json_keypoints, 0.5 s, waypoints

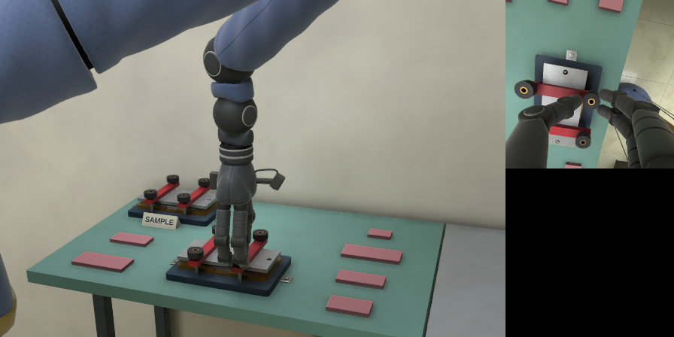R 603 -70 875, 0 0 -100, -82 -57 0, 27, tips 0 -25 177, 15 24 178, -15 24 178. Base. Camera -56 -875 1376, 62 72 -31, 75 -66 -2
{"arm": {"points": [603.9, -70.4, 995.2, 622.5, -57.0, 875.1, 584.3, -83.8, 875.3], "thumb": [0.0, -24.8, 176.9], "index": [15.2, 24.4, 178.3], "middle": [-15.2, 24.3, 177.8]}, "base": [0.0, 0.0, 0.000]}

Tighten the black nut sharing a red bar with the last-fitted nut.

{"arm": {"points": [604.4, -72.0, 994.5, 616.0, -70.7, 874.4, 592.3, -73.3, 874.5], "thumb": [0.0, -2.3, 168.5], "index": [15.2, 7.3, 173.0], "middle": [-15.2, 7.7, 172.5]}}
